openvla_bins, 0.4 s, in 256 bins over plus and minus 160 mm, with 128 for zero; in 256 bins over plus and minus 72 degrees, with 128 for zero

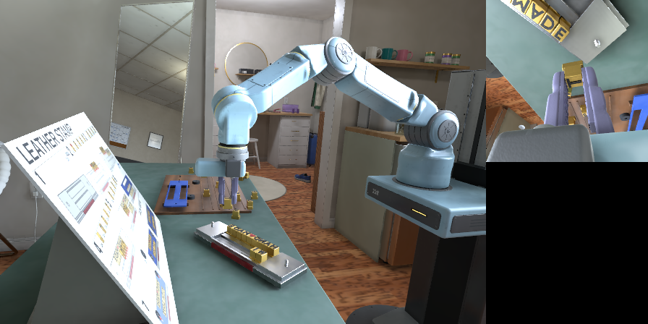R -27 80 678, -4 97 22, -99 -2 -11, 15. Base. Camera 312, 4 -98 -21

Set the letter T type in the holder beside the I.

151 145 68 130 78 117 0 128 128 128
